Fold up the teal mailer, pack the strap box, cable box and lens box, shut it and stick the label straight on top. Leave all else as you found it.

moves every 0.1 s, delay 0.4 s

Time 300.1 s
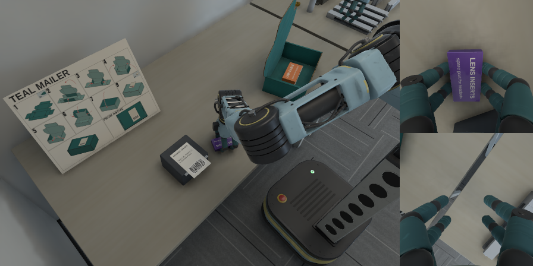C554 R662684547469595497514508599052t519466631i519534631m481534631r481466631e714629481 L517708392500600500526500403041t519527630i519470631m481471631r481529631e527609328

L550475523499488499500
L558488526499487500500e491520521
L561496528500487500500e491530529
L562499528500487500500e492535536
L562500529500487499500e494540539
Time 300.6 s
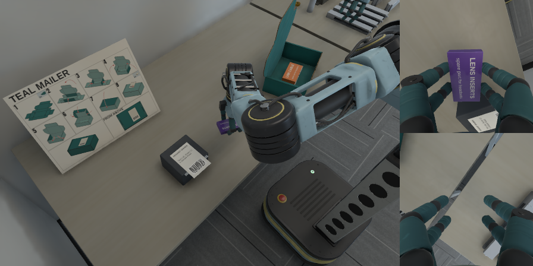C554 R662684547469595497514508599052t519466631i519534631m481534631r481466631e714629481 L525684396500600501531501405041t519527630i519470631m481471631r481529631e527602325

L561499530501487499500e499542548
L558499534501487499500
L554499540501486499500
L547500547500486500500
L541500552500486500500
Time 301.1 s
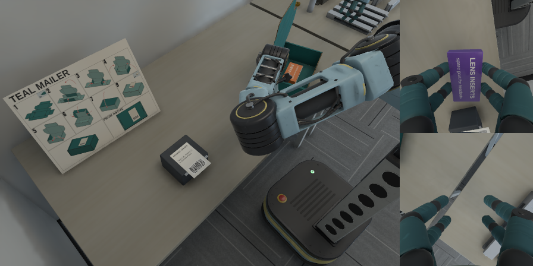C554 R662684547469595497514508599052t519466631i519534631m481534631r481466631e714629481 L552683409500600500549500413041t519527630i519470631m481471631r481529631e524617341

L534499557501486500500
L530499559501487500500
L527499561501487500500e527510562
L525499562501487500500
L524499562502487500500
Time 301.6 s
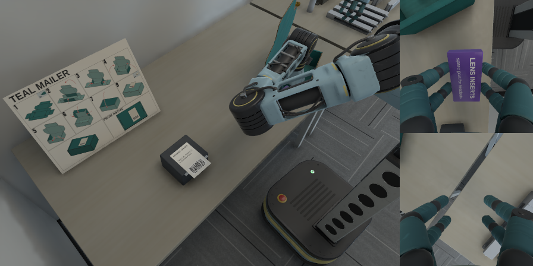C554 R662684548469595497514508599052t519466631i519534631m481534631r481466631e714629481 L573683428500600499566500425041t519527630i519470631m481471631r481529631e530634368

L524499562502487500500
L524499562502487500500
L523503559502487500500
L518520547502490500500
L511537532502493500500
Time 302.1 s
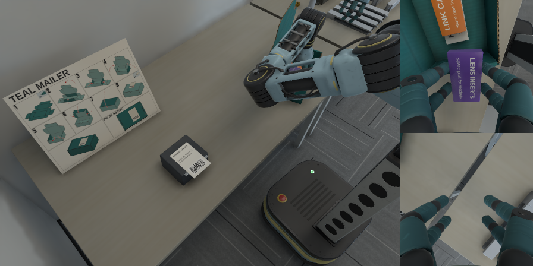C554 R662685548469595497514508599052t519466631i519534631m481534631r481466631e714629481 L585683455500600499580499440041t519527630i519470631m481471631r481529631e544637394

L505543516
L500538506
L498530501
L498522499t500488497i500521494m500520494r500481495
L499513499t500496500i500507499m500507499r500493499
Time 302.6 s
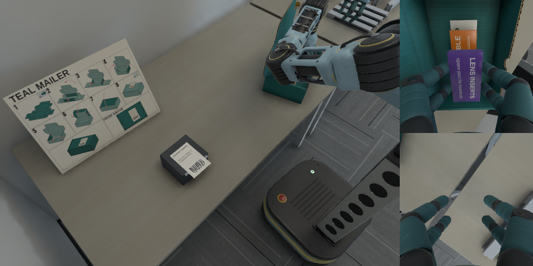C554 R662685548469595497514508599052t519466631i519534631m481534631r481466631e714629481 L593691476500600498588499453041t519527630i519470631m481471631r481529631e560636408

L499506498t500501500i500499500m500499500r500501500
Lt500503500i500497500m500497500r500503500
Lt500504500i500495500m500495500r500505500
Lt500511500i500490500m500490500r500510500
Li500492500
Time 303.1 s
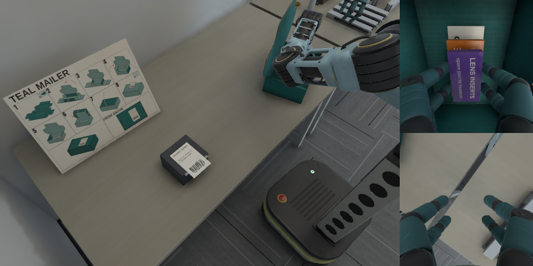C554 R662685548469595497514508599052t519466631i519534631m481534631r481466631e714629481 L593702478500600500589500453043t519528631i519469631m481470631r481530631e563638408

Lt500506500i500496500m500494500r500506500
Lm500498500r500502500
hold
hold
hold
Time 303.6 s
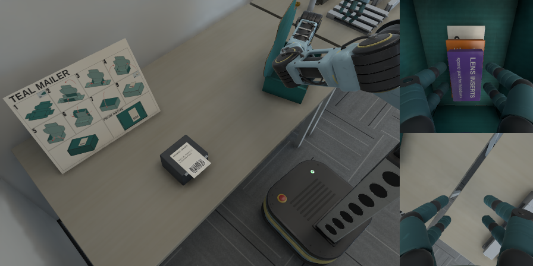C554 R662685548469595497514508599052t519466631i519534631m481534631r481466631e714629481 L593702477500600500588500453063t519539631i519460631m481461631r481539631e562638407

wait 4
L499477499e492492503
L498456497500499500500e486487504
L493446490502494500500
L486452480503487500500t500499500i500501500m500501500r500499500
L475469466505478499500t500495500i500507500m500507500r500493500
L467485455507470499500t500498500i500503500m500503500r500498500
L461497448509465499500t500495500i500506499m500506499r500493499
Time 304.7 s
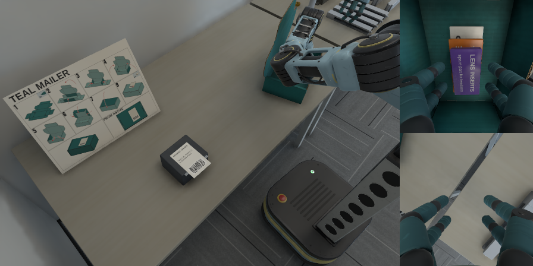C554 R662685548469595497514508599052t519466631i519534631m481534631r481466631e714629481 L593693477500600501589500454064t519540631i519460631m481460631r481540631e558635407

L460501445509462499500t500499500i500502500m500501500r500498500
L460502444509462499500i500499500m500499500r500501500e473510431
L460502444509462499500i500499500m500499500r500501500e477503429
L460502444509462499500
L460501444509462499500t500499500i500501500m500501500r500499500
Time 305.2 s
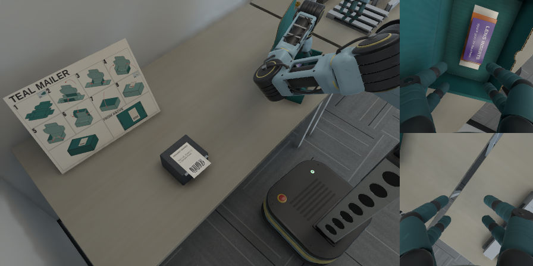C554 R662684547469595497514508599052t519466631i519534631m481534631r481466631e714629481 L581683462499599512600502490055t519535631i519465631m481465631r481535631e543642386

L460502444509462499500t500496500i500507500m500507500r500494500
L462502448509464500500t500500501i500501500m500501500r500499500
L473501463506475500500t500500501
L486500480t500501500i500498500m500498500
hold
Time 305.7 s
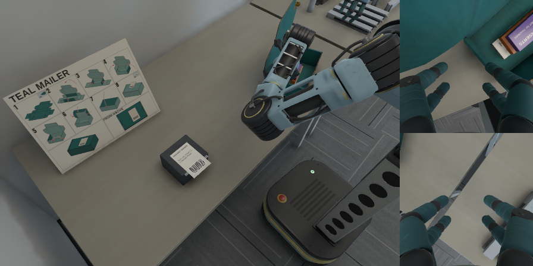C554 R662684547469595497514508599052t519466631i519534631m481534631r481466631e714629481 L563684439492597524589497545054t519535631i519465631m481465631r481535631e535640354

hold
hold
L500500499500499500500
hold
hold
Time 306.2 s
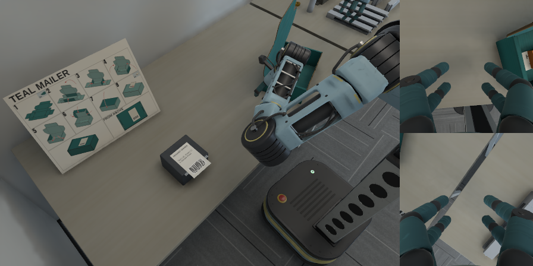C554 R662684547469595497514508599052t519466631i519534631m481534631r481466631e714629481 L555684427485595527573492568052t519534631i519466631m481466631r481534631e534636342

hold
hold
hold
R500500499 L500500499e498496501
Re498496500 Le499493501
Re496493499 Le501489500
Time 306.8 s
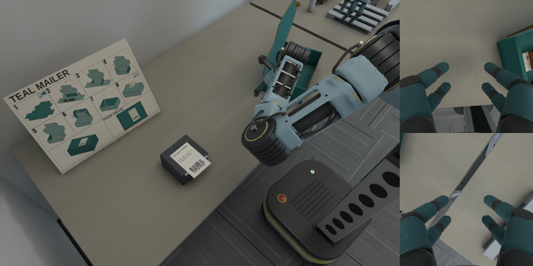C554 R662684547469595497514508599052t519466631i519534631m481534631r481466631e714629481 L555684427485595527573492568052t519534631i519466631m481466631r481534631e534636342

Re495490499 Le503487499
Re494487499 L500501498e504484498
Re494485499 Le505483498
Re493485499 L500500498e505482499
Re492485499 Le505482499
Re493486499 Le504484500
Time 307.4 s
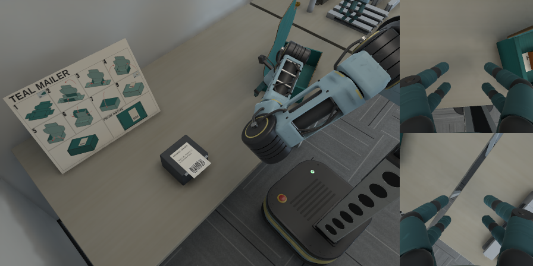C554 R662685547469595497514508599052t519466631i519534631m481534631r481466631e713626481 L555684427485595527573493568052t519534631i519466631m481466631r481534631e535631342

R500498498e494488499 L500499499e504487500
Re496492499 Le503491500
hold
hold
hold
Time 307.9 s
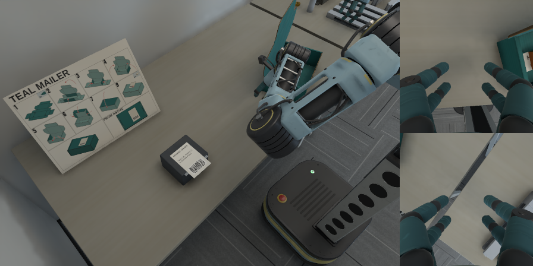C554 R662685547469595497514508599052t519466631i519534631m481534631r481466631e710620480 L554684427485595527573493568052t519534631i519466631m481466631r481534631e537624341

R500499499
hold
R501499498 L499499499 B500499501
R501499496500501500500 L498499499500501500500 B500497503
R502499496 L498499500 B499496505
R503499495500501500500 L498499500 B499495506
R503499494500501500500 L497499500500502500500 B499493506
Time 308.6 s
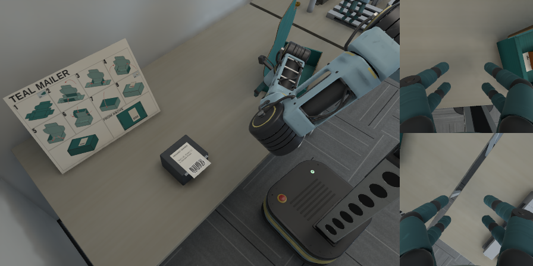C554 R662685547469595497514508599052t519466631i519534631m481534631r481466631e709619480 L555684427485595527573492568052t519534631i519466631m481466631r481534631e537623341

R503499493500502500500 L495500499 B500492507
R504499493500502500500 L495500500500502500500 B499491509
R504499492500503500500 L494500501500502500500 B499491510
R505499490500503500500 L493499501500503500500 B499490511
R505499488500503500500 L492499500500503500500 B499488512
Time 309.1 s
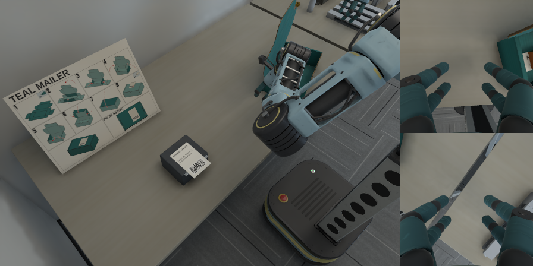C554 R662684547469595497513508599052t519466631i519534631m481534631r481466631e712618482 L555684427485595527573492568052t519534631i519466631m481466631r481534631e540622340

R505499488500503500500 L492499500500503500500 B499487513
R506500489500503500500 L492499501501503501500 B499487514
R507500488500503500500 L491500501501504501500 B498486515
R506499486500504500500 L490500501500504500500 B498485516
R507499485500504501500 L490500501500504500500 B499485516
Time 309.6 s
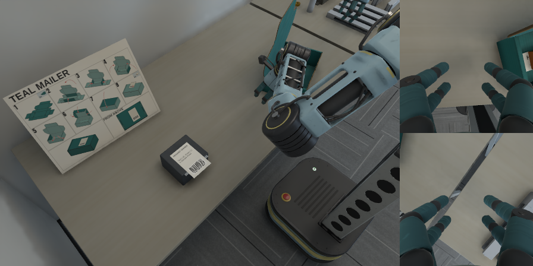C554 R661684548470595497513507599052t519466631i519534631m481534631r481466631e718618485 L555684427485595526572493569052t519534631i519466631m481466631r481534631e546621339

R507499486500504501500 L490499501500504500500 B499484516
R506500486499504500500 L489499502500504500500 B498484517
R507499485500504500500 L489499501500504500500 B498484517
R507499484500504500500 L490500501500504500500 B498483517
R507499484500504500500 L489500501501505500500 B498483518
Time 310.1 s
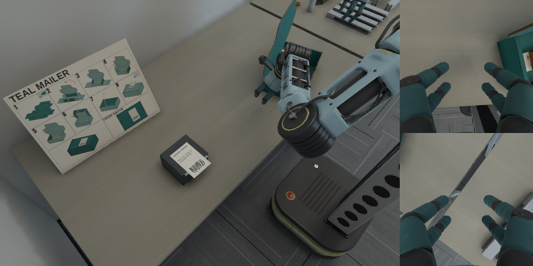C554 R661684548469595497513507599052t519466631i519534631m481534631r481466631e724616490 L555684427484595526572493569052t519534631i519466631m481466631r481534631e554619338

R507500485499504500500 L489500501500505500500 B498483518
R507500485499504500500 L489499501500504500500 B499483518
R507500485500504500500 L489499501500504500500 B499483517
R507499485500504500500 L489499502500504500500 B498483517
R507499485500504500500 L489499501500504500500 B498484517
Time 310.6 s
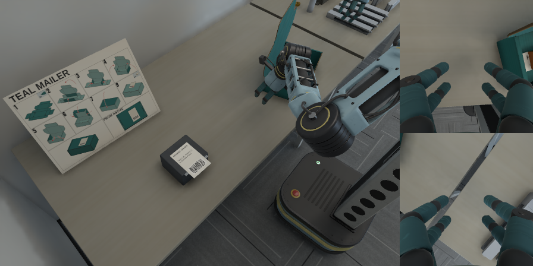C554 R661684548469595497513507599052t519466631i519534631m481534631r481466631e731615496 L555684427485595527572493569052t519534631i519466631m481466631r481534631e564618337

R508499485500504500500e510496491 L490499501501504501500 B499484517
R507500486500504500500 L490500501501504501500 B499485516
R506500487500504500500 L490500501500504500500 B498485516
R506500487500504500500 L491500501500504500500 B498486515
R506499487500504500500 L492499500500504500500 B499486514
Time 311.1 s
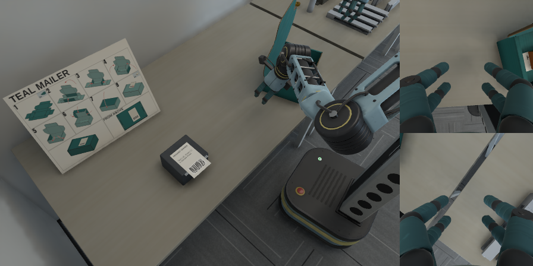C554 R661684548469595497513507599052t519466631i519534631m481534631r481466631e736614502 L555684427485595526572493569052t519534631i519466631m481466631r481534631e573617338

R506499487 L492499501 B499487513
R505499489500503500500 L492500501500503500500 B499488512
R505500490500503500500 L493500501500503500500 B499489511
R505500490500503500500 L493500500500503500500 B499490511
R504499491 L494499500 B499491510
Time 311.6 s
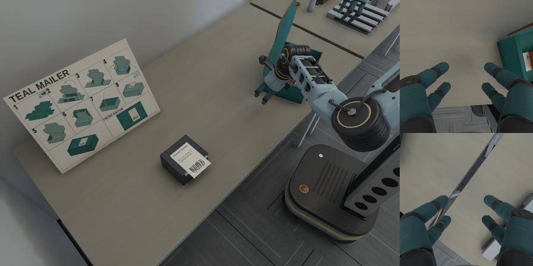C554 R661684548469595497513507599052t519466631i519534631m481534631r481466631e739614507 L555684427485595526572493569052t519534631i519466631m481466631r481534631e581616340

R504499492500502500500 L495499500501502500500 B499493508
R503499493 L496499500 B499494507
R503499494500502500500 L497500499500502500500 B499494506
R503499495 L497500499 B500495504
R502500497 B500497503
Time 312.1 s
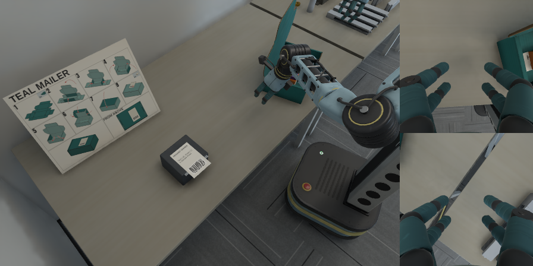C554 R661684548469595497513507599052t519466631i519534631m481534631r481466631e741614510 L555684427485595526572493569052t519534631i519466631m481466631r481534631e586616341

R501500498
L499500499
hold
R501499498
hold
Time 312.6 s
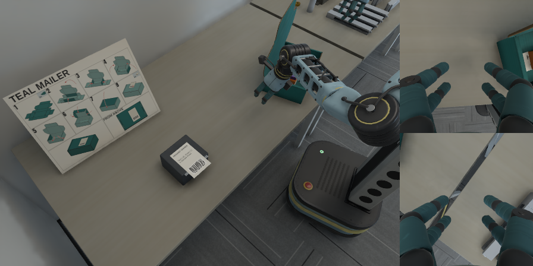C554 R661685548469595497513507599052t519466631i519534631m481534631r481466631e742614511 L555684427485595526572493568052t519534631i519466631m481466631r481534631e588616342

hold
R499499498501498501500t500501500i500499500m500499500r500501500 L502499499500502501500t500499500i500501500m500501500r500499500
R489493490503486503500 L508494499501514504500
R477487480505473505500i500498500 L516488499501527507500
R469483473507464507500i500499500 L521484499502536510500t500496499i500506499m500507499r500494499
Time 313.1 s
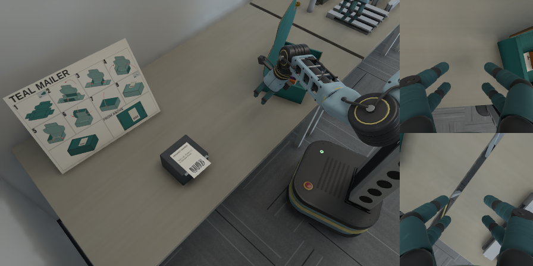C554 R661684547469595497513507599052t519466631i519534631m481534631r481466631e742614511 L554684427485595526572493569052t519534631i519466631m481466631r481534631e588616342

R466481471508461508500i500499500m500499500r500501500 L523482500502540511500t500499500i500501500m500501500r500499500
R466481471508460508500t500504499i500494499m500494499r500506499 L523482500502541511500t500496500i500506500m500506500r500494500
R466481471508459508500t500501500i500499500m500499500r500501500 L523482500502541511500t500500501i500499501m500499501r500501501
R465481471508459508500t500504500i500494500m500495500r500505500 L523482501502541510500m500499500
R465481471507459508500t500500501i500499500m500499500r500501500 L522482501502541510500i500498500m500498500r500501500
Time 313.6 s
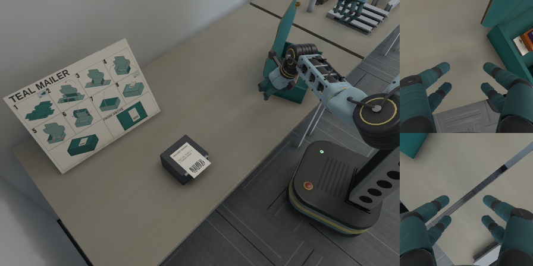C554 R652680540464593492476499597050t519467631i519533631m481533631r481467631e740612515 L560679427486593533593501537046t519532630i519469631m481470631r481531630e589612337

R465481471507459508500i500501500m500500501r500500501 L520482501502541510500
R466481473507459509500t500499500i500502500m500501500 L517482500502541511500t500499500i500502500m500502500r500498500
R467480478508459509500t500500499r500499500 L513483501502541511500i500501500m500501500r500499500
R469480484508459509500t500501500 L508483502502541511500
R474482491510459509500 L503484502502540512500r500501500
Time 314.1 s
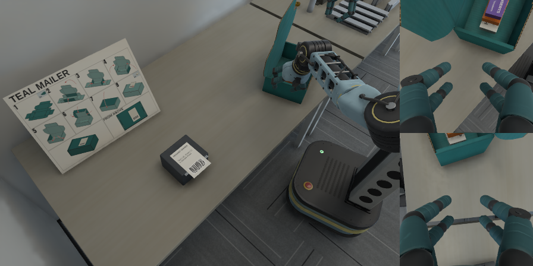C554 R636672527463591481426483565043t519469631i519529631m481529631r481471631e731609526 L570671428494590542596517477047t519531631i519469631m481469631r481530631e589604332

R479485497510460510500 L500486502501540514500
R484487501511460510500 L497487502501539515500
R486488504512461510500 L494487502501539516500
R487488506513461511500 L491487502501539516500
R488488508513461511500 L489488503501540516500
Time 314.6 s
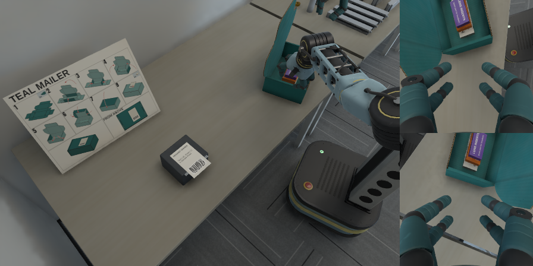C554 R624664521466590471406467508044t519470631i519530631m481530631r481470631e719612532 L573665429505589545561533428045t519531631i519470631m481470631r481530631e587600331

R488488509513461511500 L487488503501539516500e491498509
R488488509513461510500 L486488504501539516500
R488488509513462510500 L485488504501539517500
R488489509513462510500 L486489505501539517500
R487490507512461510500 L487490507501539516500
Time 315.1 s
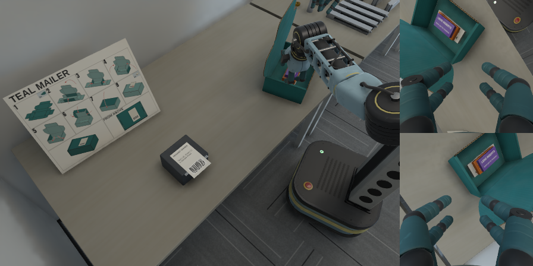C554 R618659523470590469425458449044t519470631i519530631m481530631r481470631e710613534 L569659430509590542502542409045t519531631i519470631m481470631r481530631e585600334

R486490505512461510500 L488490508501539516500
R485491503512461510500 L488491510502540515500
R484491502511461510500 L489492512502540515500
R483492500510460510500 L490493514502540514500
R482493498509460510500 L491493516502540514500
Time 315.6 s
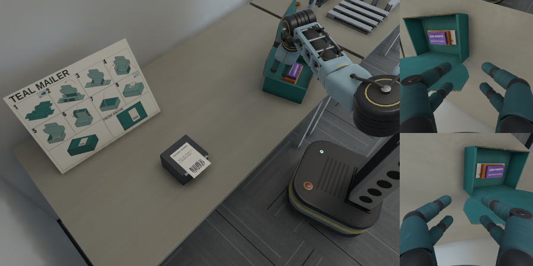C554 R612655527475592469474463411044t519470631i519530631m481530631r481470631e702613536 L563655433510592538442537427045t519531631i519470631m481470631r481530631e581600339

R481494496509460509500 L492494517502540513500
R480495495510460509500 L493494519502540513500
R480495494510460509500 L494495520502540513500
R480495493509460509500 L494495521503540513500e490499528
R480495492509460509500 L495496521502540513500e490496528
